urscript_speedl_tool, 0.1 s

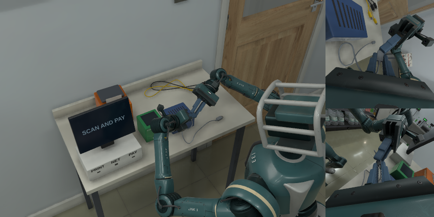R 122 1028 1075, -55 42 -72, -76 -61 22, 10. L 108 1031 1046, 65 42 63, 60 -79 -10, 17. Base. Camera 1182, -1 68 73, 100 2 0

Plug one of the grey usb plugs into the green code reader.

speedl(in_tool([-0.003, -0.002, 0.002, -0.02, 0.03, 0.01]), a=5) # right
rq_move(186) # right
speedl(in_tool([0.000, 0.000, 0.000, 0.00, 0.00, 0.00]), a=5) # left
rq_move(255) # left
set_base([0.000, 0.000, 0.00])
